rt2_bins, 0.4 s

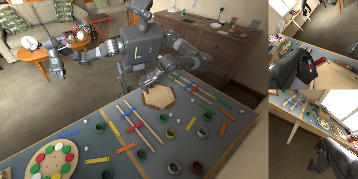R 148 -581 100, 0 0 -100, 100 0 0, 19, tips 17 23 107, 17 70 107, 6 44 74, -10 40 66, -22 40 60. L 419 -97 75, -2 0 -100, 24 97 0, 4, tips 18 -33 106, 18 -60 108, 6 -45 64, -10 -41 58, -22 -41 52. Base. Camera 940 -333 637, -68 20 -70, 31 95 -3

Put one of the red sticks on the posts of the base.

0 128 128 128 128 128 128 204 128 128 128 128 128 128 128 128 128 128 128 128 128 128 128 127 129 111 132 144 130 255 128 128 128 128 128 128 128 128 128 128 128 128 128 128 128 128 128 128
